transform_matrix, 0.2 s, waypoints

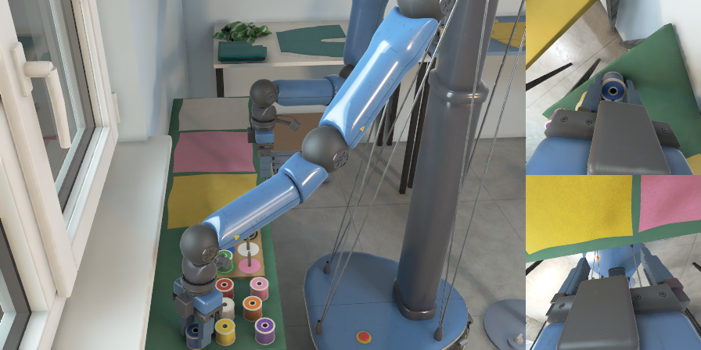R 386 -53 816, 0 0 -100, 0 -100 0, 94. L 567 527 774, 10 10 -99, 70 -71 0, 40. Base. Camera 480 1312 1682, -5 -83 -55, -100 7 0
right matrix: 1.000 0.000 0.000 0.386 0.000 -1.000 0.000 -0.053 0.000 0.000 -1.000 0.816; gripper: 0.094
left matrix: 0.706 0.701 0.100 0.567 0.694 -0.713 0.104 0.527 0.145 -0.004 -0.989 0.774; gripper: 0.040
base: 0.000 0.000 0.000

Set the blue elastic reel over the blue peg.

right matrix: 1.000 0.000 0.000 0.386 0.000 -1.000 0.000 -0.052 0.000 0.000 -1.000 0.816
left matrix: 0.706 0.701 0.101 0.567 0.694 -0.713 0.104 0.528 0.145 -0.004 -0.989 0.777; gripper: 0.037
